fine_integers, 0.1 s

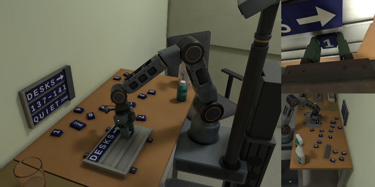R 395 190 29, -19 3 -98, -10 -99 -1, 38. Base. Camera 111 970 690, 24 -84 -49, -96 -27 0
39505,19024,2853,-31053,1623,3037,3799,0,0,0

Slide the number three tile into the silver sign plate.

39503,19036,3346,-31071,1636,3013,3799,9,0,5
